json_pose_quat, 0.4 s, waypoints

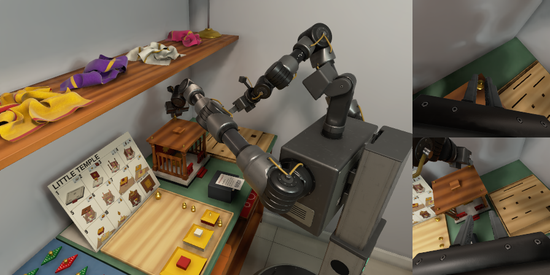R 505 -47 349, 70 8 -71, 11 -99 0, 34. L 831 18 246, 58 -28 -77, -44 -90 0, 16. Base. Camera -200 847 884, 60 -62 -51, -72 -69 0
{"right": {"position": [0.505, -0.047, 0.349], "rotation": [0.022, -0.924, -0.052, -0.377], "gripper": 0.034}, "left": {"position": [0.831, 0.018, 0.246], "rotation": [0.076, 0.915, -0.215, 0.334], "gripper": 0.016}, "base": [0.000, 0.000, 0.000]}

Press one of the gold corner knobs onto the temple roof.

{"left": {"position": [0.830, 0.018, 0.242], "gripper": 0.036}}
